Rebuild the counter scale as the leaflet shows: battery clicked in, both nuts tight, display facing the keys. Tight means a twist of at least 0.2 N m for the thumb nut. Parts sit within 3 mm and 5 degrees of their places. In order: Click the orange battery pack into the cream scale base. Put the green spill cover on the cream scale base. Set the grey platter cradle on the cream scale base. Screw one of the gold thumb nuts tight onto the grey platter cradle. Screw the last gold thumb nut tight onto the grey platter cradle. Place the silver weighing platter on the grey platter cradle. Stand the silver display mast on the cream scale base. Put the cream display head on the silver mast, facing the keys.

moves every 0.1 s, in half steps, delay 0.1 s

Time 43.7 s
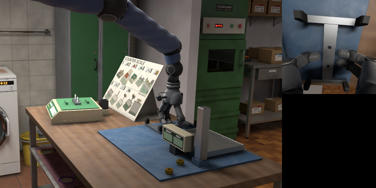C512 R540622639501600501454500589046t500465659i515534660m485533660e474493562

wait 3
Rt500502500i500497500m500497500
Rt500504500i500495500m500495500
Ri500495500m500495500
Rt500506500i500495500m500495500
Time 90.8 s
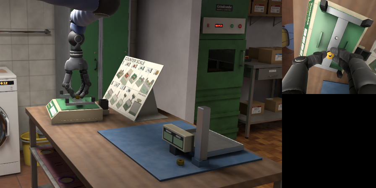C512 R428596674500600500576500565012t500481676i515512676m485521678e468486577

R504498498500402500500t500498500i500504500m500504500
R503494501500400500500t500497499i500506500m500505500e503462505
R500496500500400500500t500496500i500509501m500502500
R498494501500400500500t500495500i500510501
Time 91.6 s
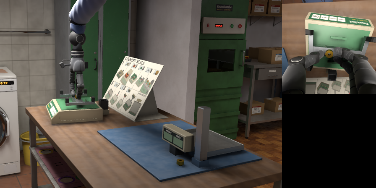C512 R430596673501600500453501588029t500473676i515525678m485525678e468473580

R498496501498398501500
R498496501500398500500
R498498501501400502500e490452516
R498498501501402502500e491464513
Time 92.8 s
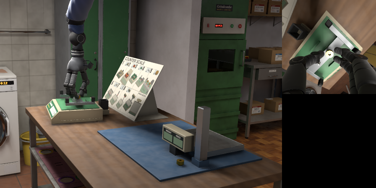C512 R430596674500600499456500410029t500474677i515525678m485525678e462450589

R496496502501394502500
R496498500501394502500e476462523
R497496499500394500500
R497496499500394500500
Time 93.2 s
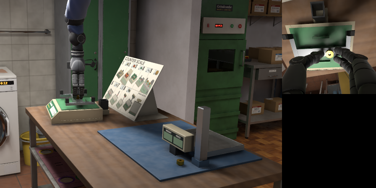C512 R429596674500600500541500409029t500474677i515525678m485525678e455437596

R496498500500392500500e465456529
R497498499500394500500
R497496499500394500500
R497498499501394502500
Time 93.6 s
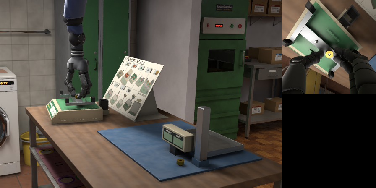C512 R430596673501600500594499466029t500474677i515525678m485525678e447427602

R497498499501400502500
R497498499500434500500
R497498499500470500500e495504507
R498498501500490500500
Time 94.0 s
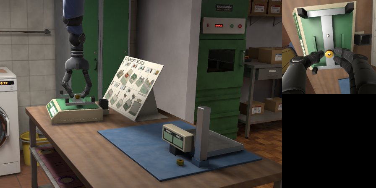C512 R429596673500600500597500522029t500474677i515525678m485525678e442422606

hold
hold
hold
R494500501500506500500t500505500i500497500m500496500e514518493
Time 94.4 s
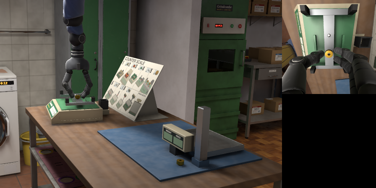C512 R430596673500600500596500527029t500474677i515525678m485525678e442423605

R494500501500514500500i500496500m500495500e521528489
R496502500500526500500t500506500i500496500m500495500
R495500503500540500500t500505500i500496500m500495500
R497500504499570498500t500501500i500496500m500495500
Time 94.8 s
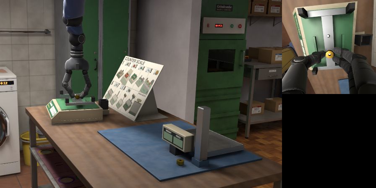C512 R429597673500600500599500513019t500479677i515521678m485520678e446427603

R498498505499596498500t500501499i500499500m500499500
R499500503500606500500t500509496i500496498m500493497
R499498503500608500500t500516493i500491496m500488495
R499498503499608498500t500518493i500489496m500486495
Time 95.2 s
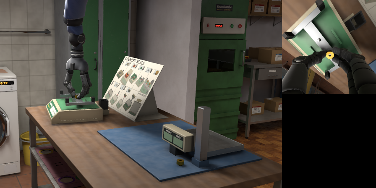C512 R429597674500600500590500455015t500481676i515518677m485520678e452434598

R501498502499606498500t500518492i500490496m500485494e527546478
R501498502499604498500
R500498500499604498500t500516494
R500498500500604500500i500491497m500486495
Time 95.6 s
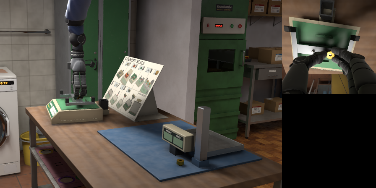C512 R430597674500600499522499402011t500483675i515516676m485519678e460447591

R501498497500604500500t500515494e521550479
R499498498499604498500
R498500496499604498500t500514494i500492497m500488495
R498498496499604498500t500513495i500493498m500488496e518548482
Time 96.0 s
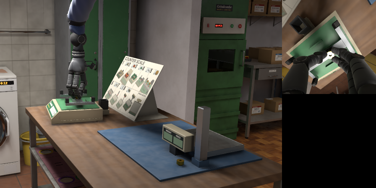C512 R430597674500600500447500415012t500483676i515516676m485519678e465457586

R496498497499604498500t500512495
R496500497500602500500i500494498m500489496
R495498498500600500500e509544487
R495500498499600498500t500511496m500490497
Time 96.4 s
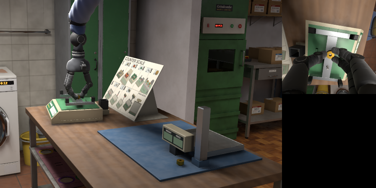C512 R431597673500600500406500466012t500483676i515516677m485519678e467464582

R495500498499598498500
R493500499500598500500e504542489
R493500499500600500500i500495498
R491500500499600498500
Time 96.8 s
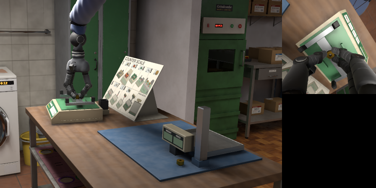C512 R430596673500600500412500547012t500483676i515516677m485519678e469474579

R491500500499600498500t500510496m500491497e501536493
R492500502500598500500i500496499e500532496
R492500502500598500500e499536494
R492500502499600498500e497536495
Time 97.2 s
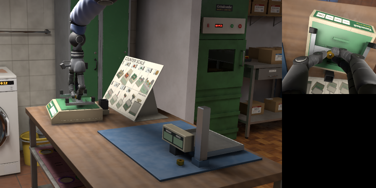C512 R430597672500600500458500591012t500483676i515516677m485519678e469480577

R493500504499600498500e496532497
R491500504500598500500
R492500506500598500500
R494500505499600498500
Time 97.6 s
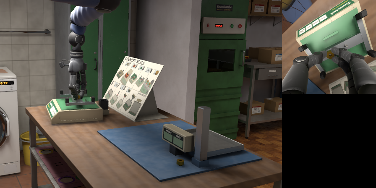C512 R429597673500600500539500592012t500483676i515516677m485519678e468489576

R494500505499590498500
R494500505501554497500e497512499
R495500503502518499500
hold
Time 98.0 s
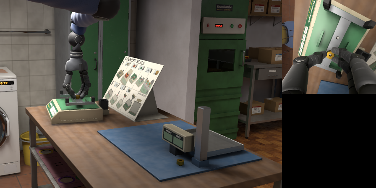C512 R429597673500600500579500561012t500483676i515516677m485519678e467492576

hold
R497500504500486500500t500506498i500497499m500494498e500480509
R499498503500470500500t500502500i500499500m500498500e504454512
R499498503500442500500t500499500i500501500m500501500
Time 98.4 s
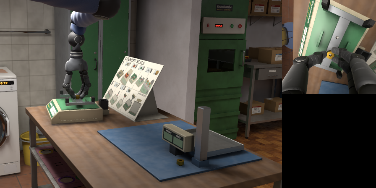C512 R429597673500600500576500565013t500482676i515516677m485519678e468487577

R501498502500416500500t500498500i500503500m500503500e502464508
R501496502500402500500t500497499i500504500m500504500
R500494500500398500500t500496499i500505500m500505500
R500494500500398500500t500495499i500505501e500462509
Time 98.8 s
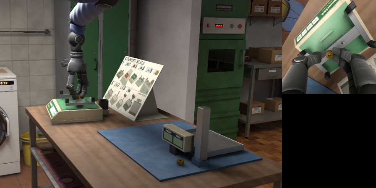C512 R429597673501600500525500597021t500477677i515519677m485522678e468480578

R498494501499398503500t500496500i500504501
R498496501498398501500t500498500i500503501
R498498501500398500500e495468513
R498496501500398500500
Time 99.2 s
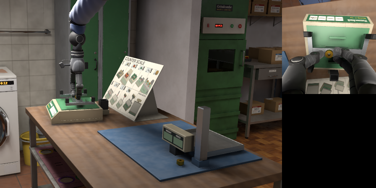C512 R430596673500600499451501587028t500473676i515524678m485525678e468472581

R498496501501400502500e495460513
R499496503501400502500
R498498501500404500500
R498498501500410500500
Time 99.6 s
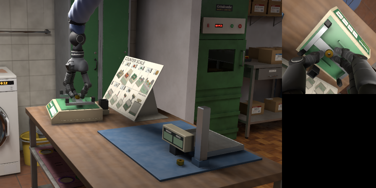C512 R430596673500600500405500531029t500473676i515524678m485525678e466463583

R498498501500412500500e496484506
R498498501500406500500
R496498502500402500500
R497494504500400500500e484456521
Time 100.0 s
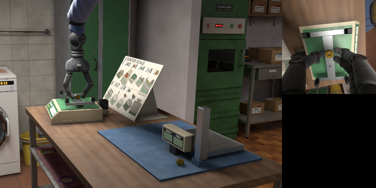C512 R430596674500600500407500463029t500473676i515524678m485525678e465457586

R496496502500398500500
R496496500500396500500
R496498500500394500500
R496498502501394502500e477454525
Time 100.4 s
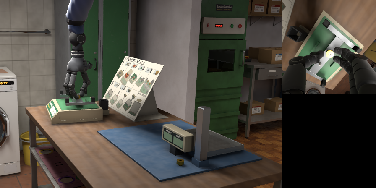C512 R430596674501600500458500409029t500473676i515524678m485525678e461448590

R496498500501396502500
R498496501500396500500
R496498500500394500500
R497496499500394500500
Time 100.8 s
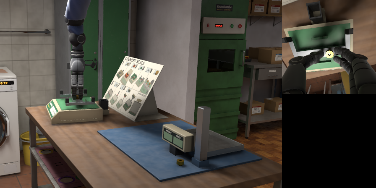C512 R429596674500600499535499406029t500473676i515524678m485525678e455437596

R496496497500394500500e465456529
R497496499500394500500
R496496500501394502500
R497498499501394502500
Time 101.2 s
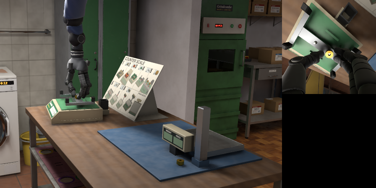C512 R429596674501600500587499450029t500473676i515524678m485525678e449430601

R499498498500394500500e456466533
R498498501500408500500
R497498499500444500500e483494515
R497498499500476500500e506510499
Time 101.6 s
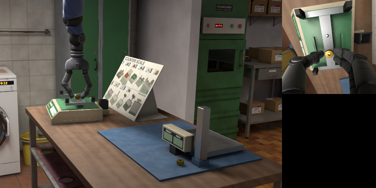C512 R429596673500600500596500528029t500473676i515524678m485525678e440421607

R499500498
hold
hold
hold
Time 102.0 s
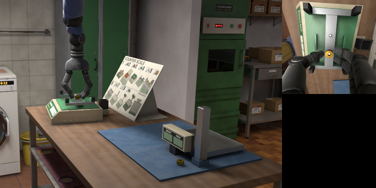C512 R430597673500600500594500533029t500473676i515524678m485525678e441422606

R495498503500506500500t500504500i500495500m500494500e511514495
R495498503500514500500e522526487
R496498500500526500500t500504500i500495500m500494500e542544472
R497500499500542500500t500504501i500495500m500494500e554560464
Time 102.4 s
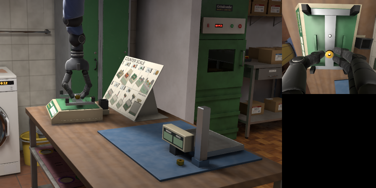C512 R429597673500600500596500528022t500476676i515521678m485521678e443424605

R498500501500570500500t500504500i500495500m500499499e553564463
R499500503499594498500t500505500i500495500
R497498504499604498500t500500499i500495500
R497498504499604498500t500506498i500497499m500496499
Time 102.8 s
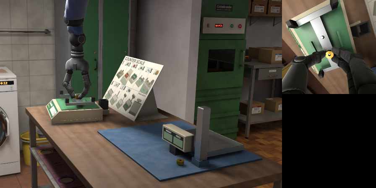C512 R429597674500600500596500471016t500479677i515516678m485519678e455438596

R499498503499604498500t500515494i500491496m500488497
R501500502499604498500t500523490i500485493m500482494
R501500502500606500500t500524489i500484492m500480492e522548480
R500498500500604500500i500485493m500480492
